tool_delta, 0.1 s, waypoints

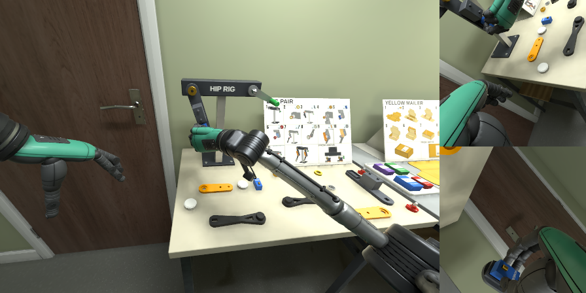R -41 213 480, -13 -1 99, -94 33 -12, 14, tips 15 30 124, 24 60 125, 6 59 125, -10 42 56, -22 42 51. L -251 246 238, 0 100 0, -54 0 -84, 96, tips 15 12 123, 21 -106 124, 4 -106 125, -13 -107 122, -28 -104 102. Base. Camera 404, 2 48 87, 100 -4 0

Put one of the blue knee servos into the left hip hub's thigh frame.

R500501501500501500486t502523492i498488496m499489494r500499501l501499501 L500501500 B500500500
